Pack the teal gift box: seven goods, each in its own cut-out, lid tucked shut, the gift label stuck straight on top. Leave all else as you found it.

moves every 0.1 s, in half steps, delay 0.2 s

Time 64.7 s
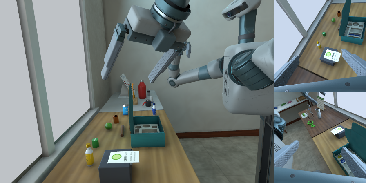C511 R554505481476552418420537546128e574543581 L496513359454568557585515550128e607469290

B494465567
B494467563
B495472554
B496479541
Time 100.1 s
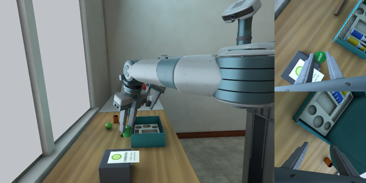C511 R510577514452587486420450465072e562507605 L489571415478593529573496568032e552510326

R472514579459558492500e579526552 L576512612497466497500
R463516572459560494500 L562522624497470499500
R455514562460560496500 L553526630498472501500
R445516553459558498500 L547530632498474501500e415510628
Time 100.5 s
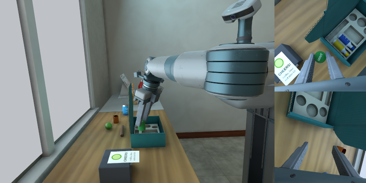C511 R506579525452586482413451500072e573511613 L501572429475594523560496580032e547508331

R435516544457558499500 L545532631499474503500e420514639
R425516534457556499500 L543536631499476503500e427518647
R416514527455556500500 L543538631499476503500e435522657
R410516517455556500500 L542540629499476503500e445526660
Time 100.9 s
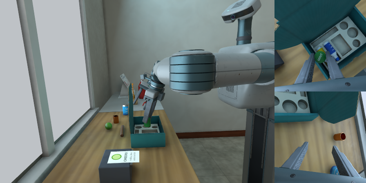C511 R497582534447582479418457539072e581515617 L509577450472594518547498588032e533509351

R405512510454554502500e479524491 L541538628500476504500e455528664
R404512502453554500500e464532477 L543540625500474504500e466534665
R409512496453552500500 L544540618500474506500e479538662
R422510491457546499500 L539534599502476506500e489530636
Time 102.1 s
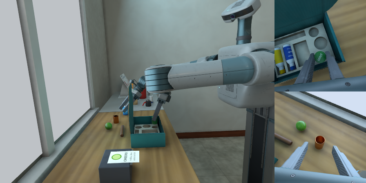C511 R467588536435571474463500593072e572526611 L521590489464593508521500598032e520519403

hold
hold
hold
R502496495 L500498496
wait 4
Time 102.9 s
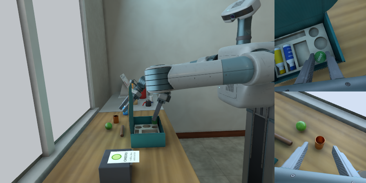C511 R467588535434571474463500593072e572526611 L521590489464593508521500598032e520519403

L501500497500498500500
L501504497500496500500
L503508497500494500500
L502512495501492502500
L502512495501490502500
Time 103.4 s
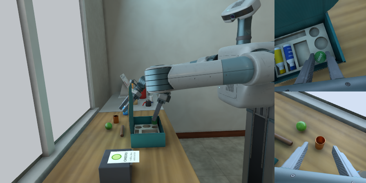C511 R467587535434571474463500593072e572526611 L521590489464593507519500598032e520519403

L503512497501490502500
L501512497500492500500
L501514497500492500500
L501514497500494500500
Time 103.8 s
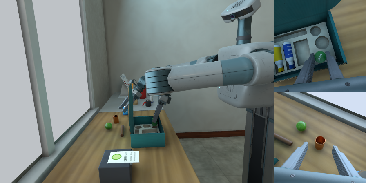C511 R467587535434571474463500593072e572526611 L521592488463593505514500599032e520521404

L503514497
L503514497
L503514497500498500500
L501512497
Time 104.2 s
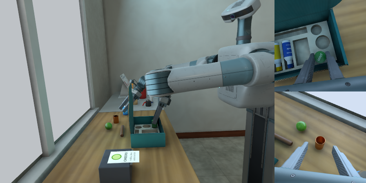C511 R467587535434571474463500593072e572526611 L521595488463593504511500599032e521523405

L502512499
L502512499
L502514499
L501514497
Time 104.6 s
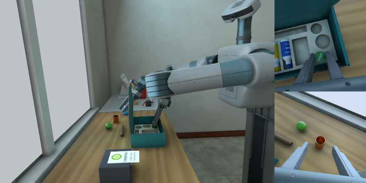C511 R467587535434571474463500593072e572526611 L521597488463593504510500599032e521525405

L501510497
L501506497501500502510
L501502497501500502503
hold
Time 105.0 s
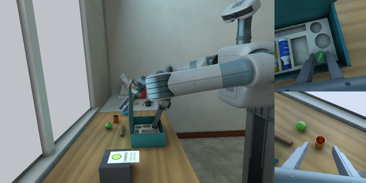C511 R467587535434571474463500593072e572526611 L521600488463593504510500599034e521526405

hold
L504498499
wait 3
R491508493 L504482499
R479520489 L507466497
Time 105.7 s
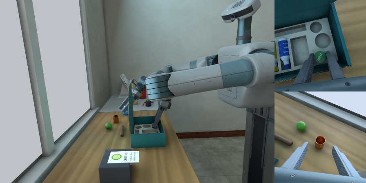C511 R467587535434571474463500593072e572526611 L521600488462593504510500599035e521527405

R468534482 L511446496e495464498
R461540481 L514432491e495452498
R463540482 L515422484
R468534484 L514418475
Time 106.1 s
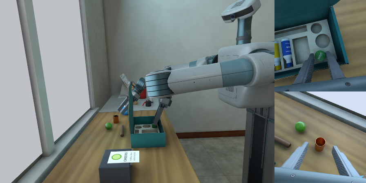C511 R463591534434571474463500593072e570528609 L522595488462593504511500599035e521524405

R474528486 L513426472
R476524488 L510440471
R479522489 L507462480
R479520491 L504480488
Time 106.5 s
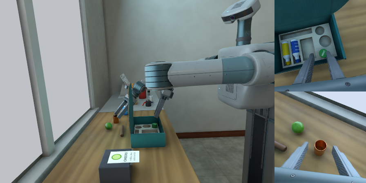C511 R458597531434571474463500593072e565532605 L524582484462592504511500599035e520516403

R486514492
hold
hold
hold
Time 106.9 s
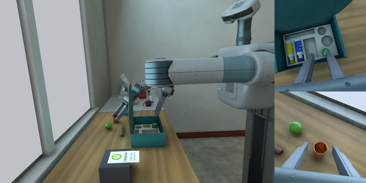C511 R454601530434571474463500593072e562534602 L524579483462593504510500599035e520513401

R503496497500502500494
hold
R501496497500500500494
hold
R502496499500500500494
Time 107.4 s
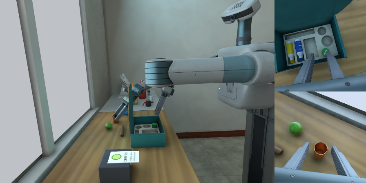C511 R454601530434571474463500593066e562535602 L524579483462593504510500599035e520513401

hold
R502498499501500502494
hold
R501498497500500500494
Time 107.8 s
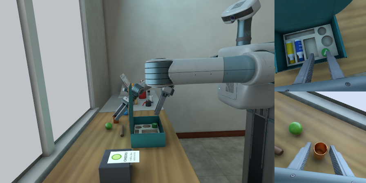C511 R454601530434571474463500593056e562534602 L524579483462593504510500599035e520513401

hold
R503496497500500500494
hold
R504498499500500500494
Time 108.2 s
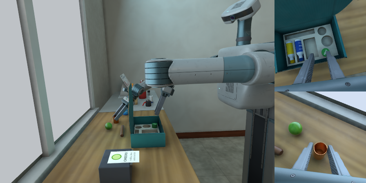C511 R454601530434571474463500593044e562535602 L524579483462593504510500599035e520513401

hold
hold
hold
R501498497500500500494
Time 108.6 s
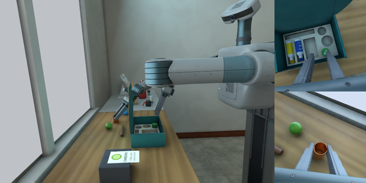C511 R454601530434571474463500593036e562535602 L524579483462593504510500599035e520513401

R500494500e494494496 L500496496500500500505
R494478502e492484496 L496486484499506498500
R493460509e497472503 L489474470499512496500
R517444517499500496500 L476456447498522494500
R552438525497498493500 L467440429497530493500
R592434528494496489500 L460426415497536493500
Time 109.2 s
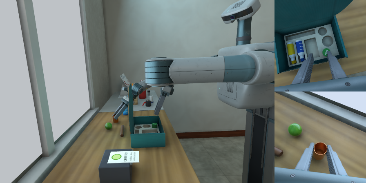C511 R453598531434571474463501593036e562532602 L523578481463593504513501599040e520511398

R618434524491496488500 L459420407496540491500
R631434513491496486500e581458557 L455420404496542491500
R634432503491496486500e582456553 L453422402496544491500
R632428489493496486500 L448424402497546493500
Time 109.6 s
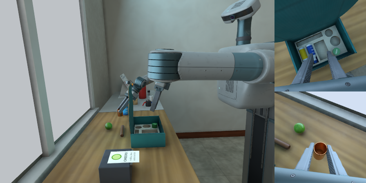C511 R467587535438573471462505592036e574524612 L516566467470595510534501594040e524503374

R629428475493496486500 L446426403497548493500
R624426454 L443430404500552494500
R613428436495498491500 L434432405500554496500
R597442412499500496500 L425438408503558497500
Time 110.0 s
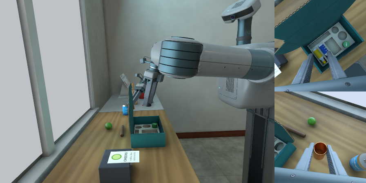C511 R488576534444576466461512591036e585518619 L508554451477596515557500582040e532499355

R576456390502502499500e441490473 L416444414503560497500
R547484374504504505500e399502446 L405452423504560499500
R518510367505506509500e371518424 L396460432507558502500
R490538371507506512500e361542403 L389466443508556504500
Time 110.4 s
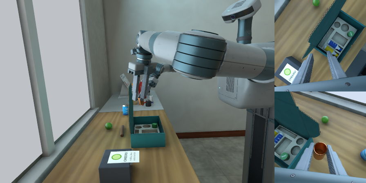C511 R502568523446577466462514591036e583517618 L497545439485597521577498564040e536500347

R474560379508508516500e364556393 L384470452508554505500
R461578395508508516500e383570392 L379474462509552507500
R458586411508506516500 L377480469507550508500
R463580435507504512500 L378482475507546508500
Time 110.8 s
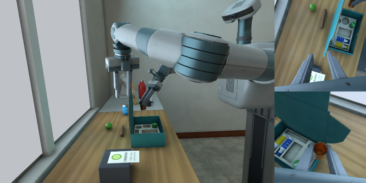C511 R502572502440575471464508593036e562521604 L479539429493595529593496536040e536501347

R474568459505504509500 L384484482507542508500
R485544478 L403486485507534508500
R495522491501502504500 L424488490505526507500
L455492493502516506500
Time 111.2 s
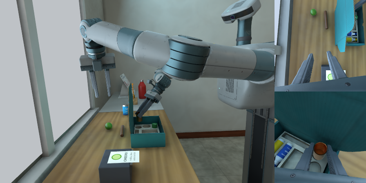C511 R495585490434571476467501594036e550533590 L459536424499594535599497510040e530500359

hold
L494498500
hold
R502498499
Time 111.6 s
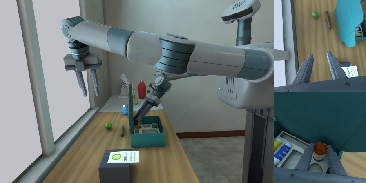C511 R495589489433571477468500595036e549536588 L449535422501593538600499498040e526498370

hold
hold
hold
R503498501 L505498502
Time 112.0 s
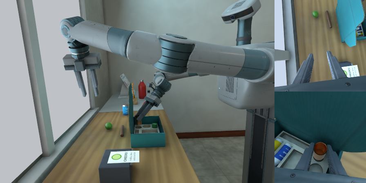C511 R495589489433571477468500595036e549536588 L449535422501593538600500498040e526497371

hold
L505498502
hold
hold
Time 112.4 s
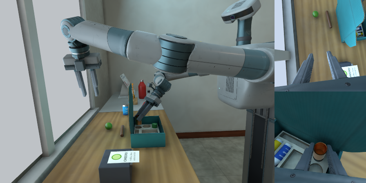C511 R495589489433571477468500595036e549536589 L449535422501593537600500498040e526497371

hold
R501500502
R501506502500504500500
R501510502500506500500
R502512499498508501500
R502512499499508503500
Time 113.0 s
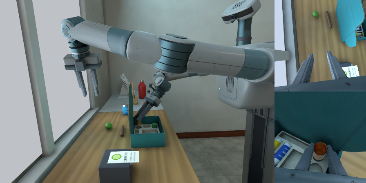C511 R494589490433571478469500595036e549536589 L449535423501593537600500498040e526497371

R502512499501508502500
R500514500501508502500
R500514500500508500500
R500514500
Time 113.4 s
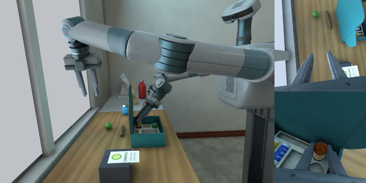C511 R494592490431570481473500596036e549539587 L449535423501593537600500498040e526497371

R502514499500504500500
R504512499e499504496
R504512499
R502512499
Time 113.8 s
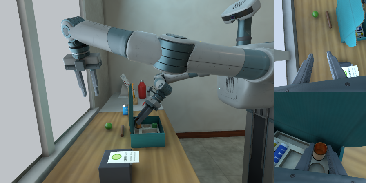C511 R494594490431570483476500597036e548541585 L449535423501593537600500498040e526497371

R502514499
R502514499
R503514501
R503512501
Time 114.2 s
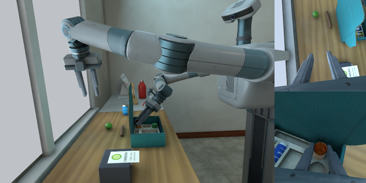C511 R494597490431570483476500597036e548542585 L449535423501593537600500498040e526497370

hold
R502504499500500500510
R502500499500500500503
hold
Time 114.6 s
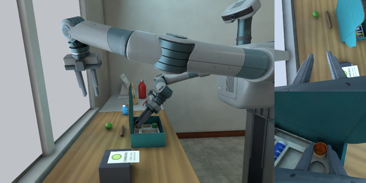C511 R494599490431570483476500597036e549543585 L449535423501593537600500498040e526497370

hold
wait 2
R509480501
R518460504
R529434508500496500500e500460517
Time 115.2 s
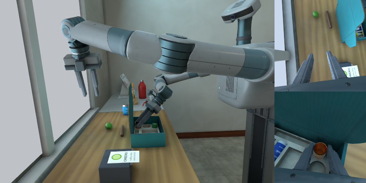C511 R494599490431570483476500597039e549544585 L449535423501593537600500498040e526497370

R537420518499490498500e511442536
R538422545499480496500e548430576
R537434576498472494500e592424613
R530450604498470494500e627424634
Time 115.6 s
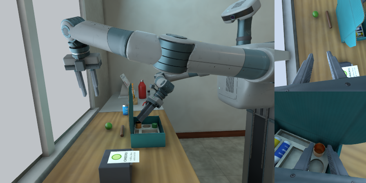C511 R498589491432570481473500596039e549539588 L449535423501593537600500498040e526497370

R522462622496470495500e652430633
R510472629494472496500e659438618
R498482631494474496540e650446593
R483490630494476496500
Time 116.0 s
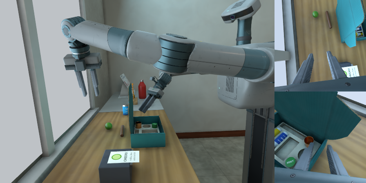C511 R503581508438572469458503591039e566527607 L449535423501593537600500498040e526497370

R466496626495476498500
R442506614494476500500
R421514598494474502500
R399522568494474507500
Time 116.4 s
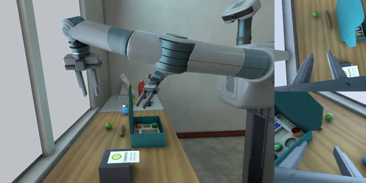C511 R500580529445573459446507584079e589519620 L449535423501593537600500498040e526497371

R383524535495474508500
R378526493495474510500
R378522460496474512500
R386520430497474514500e385542432
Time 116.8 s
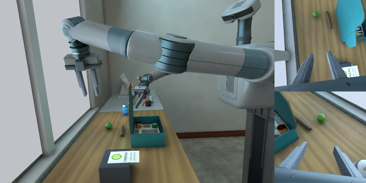C511 R483584540451570448434509574079e589519620 L449535423501593537600500498040e526497371

R398518410496472517500e389546426
R412518396494470517500
R428520394492468518500
R450518412494472517500
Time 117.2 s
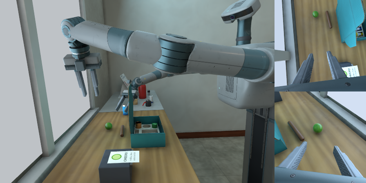C511 R464588529454565439423505563079e572525611 L449535423501593537600500498040e526497370

R470518437492478514500
R486510463495486510500
hold
hold
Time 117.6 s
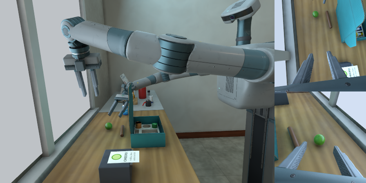C511 R456591516460558430414501550079e560535600 L449535423501593537600500498040e526497370

R501498497
hold
hold
R495506487
R490516474
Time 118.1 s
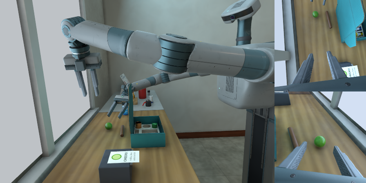C511 R455592515460557428413500549079e559537598 L449535423501593537600500498040e526497370

R482526458
R477532451
R478532453
R480528458
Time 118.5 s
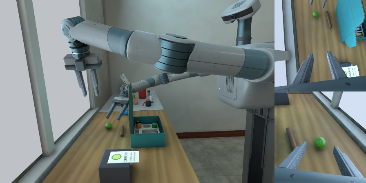C511 R453595511460557428413500549079e557539596 L449535423501593537600500498040e526497370

R485522465502502499500
R487518471
R488516473
R489516476500500500500
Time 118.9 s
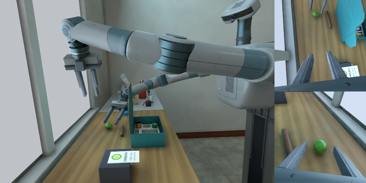C511 R450600504460558429413500549079e552542590 L449535423501593537600500498040e526497370

R492512484
hold
hold
hold
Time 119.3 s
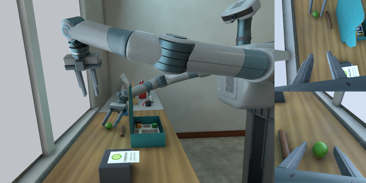C511 R448602501460558429413500549079e550543586 L449535423501593537600500498040e526497370

R502498499500500500497
R502498499500500500497
R502498499500500500497
hold
